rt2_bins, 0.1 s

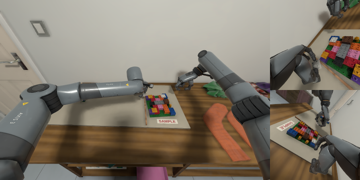R 679 -297 101, 0 1 -100, 4 100 1, 16, tips 17 23 108, 26 69 109, 6 44 75, -13 40 66. L 638 -25 86, 0 0 -100, -94 35 0, 14, tips 17 -24 108, 26 -66 109, 6 -45 65, -13 -42 58. Base. Head 3 38. Camera 137 5 505, 79 4 -61, 5 -100 0

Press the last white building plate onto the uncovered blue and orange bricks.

0 128 128 128 128 128 128 212 128 128 128 128 128 128 128 128 128 128 128 128 122 118 129 128 128 114 255 128 128 128 128 128 128 128 128 128 128 128 128 128 128 128 128 128
